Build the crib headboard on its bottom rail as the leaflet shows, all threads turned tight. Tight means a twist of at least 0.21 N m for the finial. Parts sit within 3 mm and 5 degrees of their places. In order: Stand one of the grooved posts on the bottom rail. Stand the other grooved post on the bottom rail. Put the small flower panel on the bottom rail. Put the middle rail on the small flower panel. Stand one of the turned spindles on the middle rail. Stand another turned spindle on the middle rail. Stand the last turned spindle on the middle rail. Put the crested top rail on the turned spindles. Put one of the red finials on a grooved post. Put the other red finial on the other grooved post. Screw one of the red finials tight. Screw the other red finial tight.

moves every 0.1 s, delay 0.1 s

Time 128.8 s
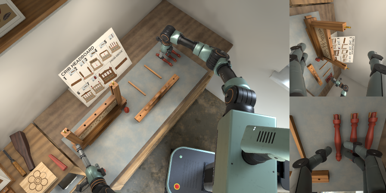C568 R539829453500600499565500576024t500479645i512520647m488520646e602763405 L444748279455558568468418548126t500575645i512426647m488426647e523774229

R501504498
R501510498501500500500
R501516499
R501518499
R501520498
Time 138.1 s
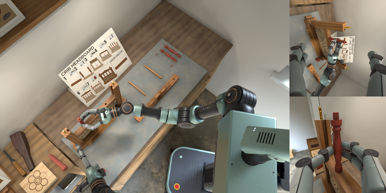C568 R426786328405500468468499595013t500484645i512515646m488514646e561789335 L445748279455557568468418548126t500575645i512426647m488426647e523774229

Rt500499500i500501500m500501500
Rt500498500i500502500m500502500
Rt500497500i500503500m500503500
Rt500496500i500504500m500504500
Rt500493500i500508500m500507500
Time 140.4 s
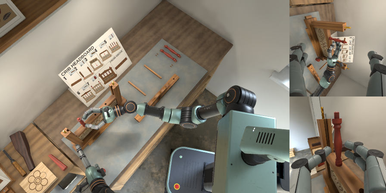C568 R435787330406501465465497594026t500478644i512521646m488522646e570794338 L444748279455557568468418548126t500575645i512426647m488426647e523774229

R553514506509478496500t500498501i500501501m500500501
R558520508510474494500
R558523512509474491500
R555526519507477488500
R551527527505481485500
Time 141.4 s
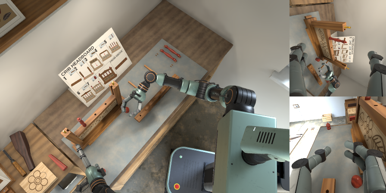C568 R484812355448543426423513562027t500477645i512522647m488521647e592789378 L444748279455557568468418548126t500575645i512426647m488426647e523774229

R528524554504509475500
R527521554504512476500
R527519556505514477500
R528516556505515477500
R528513555506516478500
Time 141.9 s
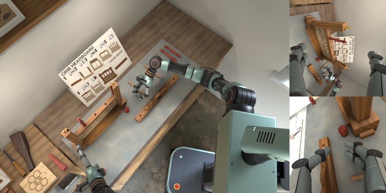C568 R499825384459568439448537577027t500477645i512522647m488521647e597780390 L444748279455557568468418548126t500575645i512426647m488426647e523774229

R529511556507518479500
R530509557508520480500
R531505556508520481500
R532502555508520481500
R533500555508521482500
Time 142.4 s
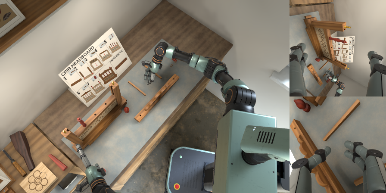C568 R514831414471587460492539592027t500477645i512522647m488521647e601771399 L445748279455557568468418548126t500575645i512426647m488426647e523774229

R534498555509523483500
R535495553509523484500
R537493552510523485500
R536492549510522486500
R535491546510521488500
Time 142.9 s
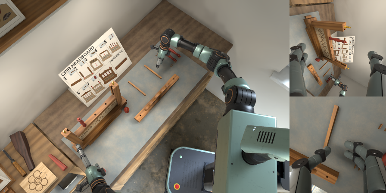C568 R532830444487598484539520590027t500477645i512522647m488521647e603762405 L444748279455557568468418548126t500575645i512426647m488426647e523774229

R531492538509519490500
R526495530508515492500
R519500520506511494500
R512502512504507496500
R506502504
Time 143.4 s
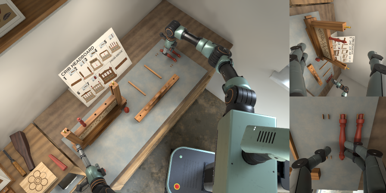C568 R545828461499600498564502577027t500477645i512522647m488521647e603759407 L445748279455557568468418548126t500575645i512426647m488426647e523774229

hold
hold
hold
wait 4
R501504498t500501500i500499500m500499500
R500510498
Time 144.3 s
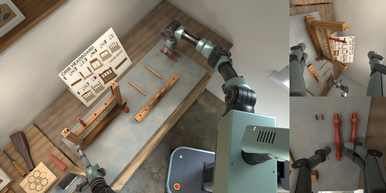C568 R546829462500600500565500576027t500477645i512522647m488521647e603760406 L444748279455557568468418548126t500575645i512426647m488426647e523774229

R500516498501500500500
R500519498
R501519499
R501518499
R501512498
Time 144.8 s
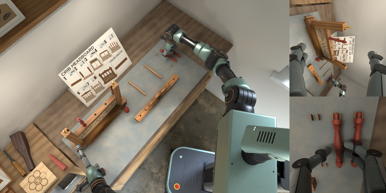C568 R546838462500600500565500576025t500478645i512521647m488521647e598764403 L444748279455558568468418548126t500575645i512426647m488426647e523774229

R501506498
R501501499
hold
hold
hold
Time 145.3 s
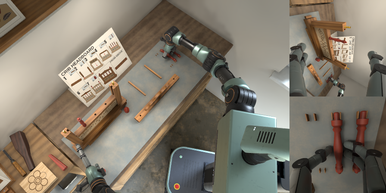C568 R546841462500600500565500576025t500478645i512521647m488520647e597765403 L445748279455557568468418548126t500575645i512426647m488426647e523774229

Rt500505500i500494500m500495500
hold
Ri500494500m500495500
Rt500505500i500494500m500494500
Rt500499500i500499500m500494500
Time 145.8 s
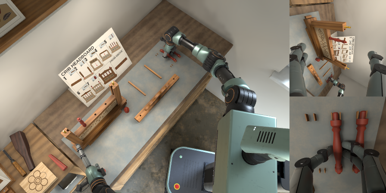C568 R546841462500600500565500576016t500482646i512516647m488516647e597765403 L445748279455557568468418548126t500575645i512426647m488426647e523774229

Rt500504498i500496498m500496498
Rt500513495i500490496m500491496
Rt500521490i500485493m500486493
Rt500521490i500484493m500485493
Rm500484493
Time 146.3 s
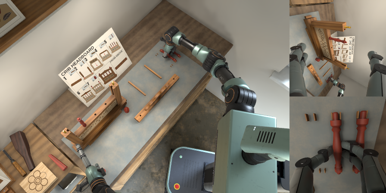C568 R546842462500600500565500576013t500484645i512514646m488514646e597765403 L444748279455558568468418548126t500575645i512426647m488426647e523774229

Rt500520491i500484493
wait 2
R501490499
R500481497
R493476490498498503500
R483475480495496505500
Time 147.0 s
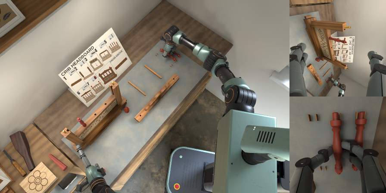C568 R545837461500600500565500576013t500484645i512514646m488514646e601763404 L444748279455558568468418548126t500575645i512426647m488426647e523774229

R472479466491493508500
R463484455489490510500
R461489448487488512500
R462490445487488512500
R464490442487487512500
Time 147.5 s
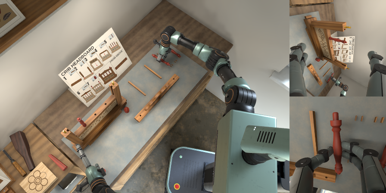C568 R528829440485597481550524583013t500484645i512514646m488514646e601765403 L444748279455558568468418548126t500575645i512426647m488426647e523774229

R467490442487487512500
R467489439487487513500
R470489440488487513500
R471489439488487513500
R472488437488487514500
